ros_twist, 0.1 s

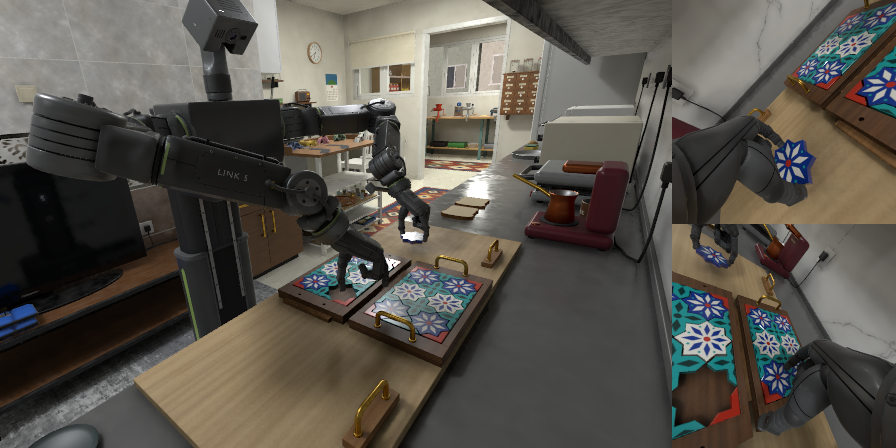R 545 -97 987, 1 1 -100, 73 69 1, 43, tips 13 1 104, 13 77 105, 5 37 62, -9 34 56, -18 33 50. L 487 225 956, 2 0 -100, -100 9 -2, 35, tips 13 -7 104, 13 -71 105, 5 -37 58, -8 -35 51, -18 -33 47. Base. Camera 844 -537 1294, -59 73 -34, 79 61 -5

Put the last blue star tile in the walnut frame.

right_twist: {linear: {x: 0.116, y: -0.165, z: 0.014}, angular: {x: 0.04, y: 0.01, z: -0.69}}
right_gripper: {position: 0.043}
right_thumb: {thumb_x: 0.000, thumb_y: 0.000, thumb_z: 0.000}
right_index: {index_x: 0.000, index_y: 0.000, index_z: 0.000}
right_middle: {middle_x: 0.000, middle_y: 0.000, middle_z: 0.000}
right_ring: {ring_x: 0.000, ring_y: 0.000, ring_z: 0.000}
right_little: {little_x: 0.000, little_y: 0.000, little_z: 0.000}
left_twist: {linear: {x: -0.007, y: -0.286, z: 0.027}, angular: {x: 0.01, y: 0.01, z: -0.29}}
left_gripper: {position: 0.020}
left_thumb: {thumb_x: 0.000, thumb_y: 0.000, thumb_z: 0.000}
left_index: {index_x: 0.000, index_y: 0.000, index_z: 0.000}
left_middle: {middle_x: 0.000, middle_y: 0.000, middle_z: 0.000}
left_ring: {ring_x: 0.000, ring_y: 0.000, ring_z: 0.000}
left_little: {little_x: 0.000, little_y: 0.000, little_z: 0.000}
cmd_vel: {linear: {x: 0.000, y: 0.000}, angular: {z: 0.00}}
